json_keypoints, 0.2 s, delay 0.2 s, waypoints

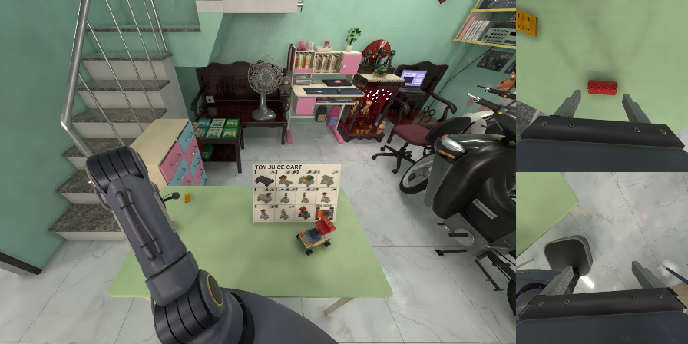R 221 -440 1015, 0 0 -100, -10 -99 -1, 110. L 273 604 776, 0 -1 -100, -60 -80 0, 78. Base. Camera 47 35 1506, 67 30 -68, 40 -91 0
{"right": {"points": [220.1, -440.2, 1134.7, 227.4, -375.0, 1015.0, 213.8, -504.3, 1014.4]}, "left": {"points": [273.1, 604.4, 895.7, 244.2, 564.6, 775.9, 302.2, 643.0, 775.5]}, "base": [0.0, 0.0, 0.000]}

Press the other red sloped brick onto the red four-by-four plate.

{"right": {"points": [220.1, -440.2, 1134.8, 227.3, -374.8, 1015.2, 213.7, -504.1, 1014.4]}, "left": {"points": [273.6, 602.6, 895.9, 244.6, 562.8, 776.1, 302.7, 641.2, 775.7]}, "base": [0.2, 0.0, 0.000]}
